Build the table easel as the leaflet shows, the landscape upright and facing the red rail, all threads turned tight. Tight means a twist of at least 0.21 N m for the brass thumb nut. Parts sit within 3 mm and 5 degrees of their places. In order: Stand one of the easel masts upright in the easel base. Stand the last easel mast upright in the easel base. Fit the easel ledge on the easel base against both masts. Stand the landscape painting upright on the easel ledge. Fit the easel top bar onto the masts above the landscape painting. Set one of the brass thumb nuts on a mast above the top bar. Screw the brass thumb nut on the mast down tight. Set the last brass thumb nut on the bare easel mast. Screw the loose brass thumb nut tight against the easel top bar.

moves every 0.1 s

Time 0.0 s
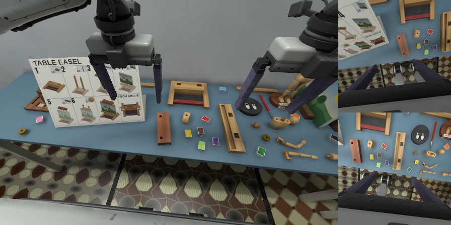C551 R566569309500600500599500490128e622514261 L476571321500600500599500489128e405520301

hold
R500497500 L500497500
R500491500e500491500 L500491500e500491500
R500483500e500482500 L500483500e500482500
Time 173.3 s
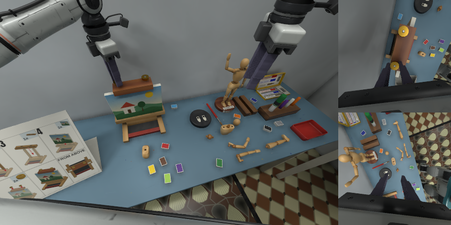C551 R567569338500600500478500403048e608520278 L448586360500600500553500415030e403533301

Re500501500 L500500499500553500500e499497500
L500500499500553500500
L500500500500553500500
L499500500500550500500
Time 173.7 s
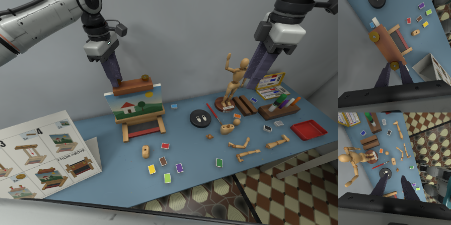C551 R567569338500600500478500403048e608520278 L448586360500600500475500403030e403532301

L500500500500531500500
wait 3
L500500500500500500511
hold
hold
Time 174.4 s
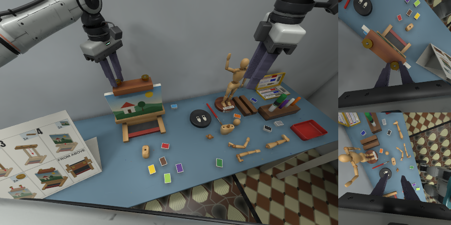C551 R567569338500600500478500403048e608520278 L448586360500600500458500409030e403533301

hold
hold
hold
L500500500500488500500
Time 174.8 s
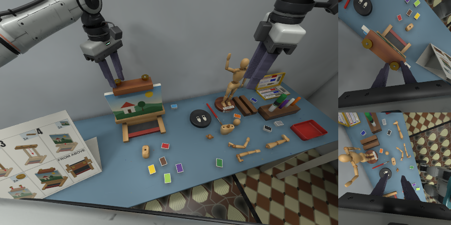C551 R567569338500600500478500403048e608520278 L448586360500600500461500408041e403533301

L500500500500467500500e500497500
L500500500500452500500
L499500500500447500500
L500500500499447500500
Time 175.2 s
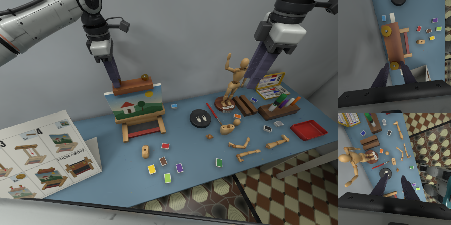C551 R567568338500600500478500403048e608520278 L448586360500600500531500405041e403532301

L500500500499447500500
L500500500500447500500e499498499
L500500499500447500500
L500499500500447500500
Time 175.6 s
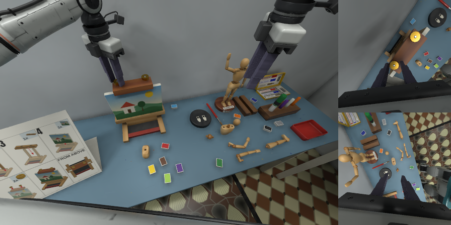C551 R567568338500600500478500403048e608520278 L448586360500600500590500457041e403532301

L500500500500447500500
L500500500500447500500e500499500
L500500500500447500500
L500500500500447500500
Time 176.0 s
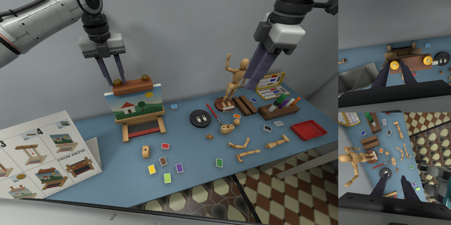C551 R567569338500600500478500403048e608520278 L448586360500600500593500537041e403533301

L500500500500448499500
L500500500500447499500e499499499
L500500500500447500500
L500499500500447500500
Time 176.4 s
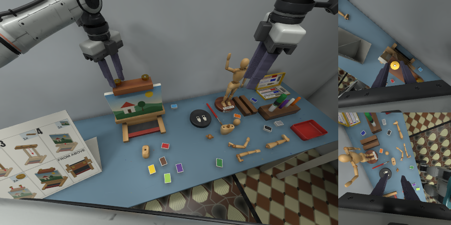C551 R567568338500600500478500403048e608520278 L448586360500600500538500593041e403533301

L500500500500447500500
L499501500500459500500
L500500500500481500500
hold
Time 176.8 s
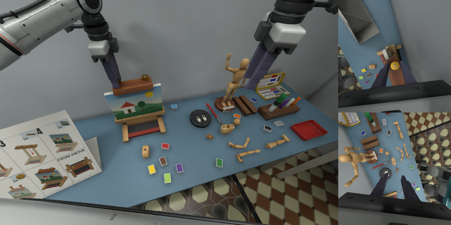C551 R567568338500600500478500403048e608520278 L448586360500600500491500600041e403534301

hold
L500500500500500500460
hold
hold
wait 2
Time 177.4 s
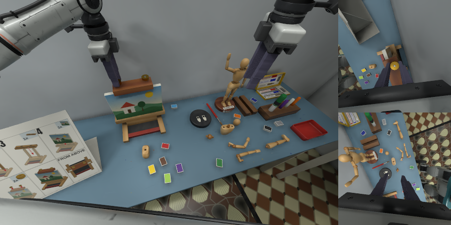C551 R567568338500600500478500403048e608520278 L448586360500600500491500600030e403534301

hold
L500500500500513500500
Re500499500 L500500500500534500500e499496499
L500500500500548500500
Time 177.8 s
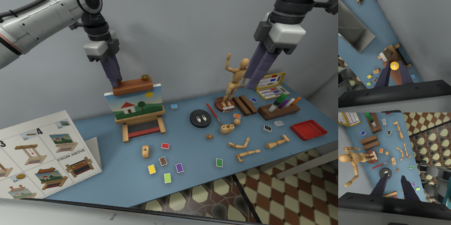C551 R567569338500600500478500403048e608520278 L448586360500600500525500597030e403534301

L500500500500552500500
L500500500500553500500
L500500500500553500500
L500500500500553500500e500497500
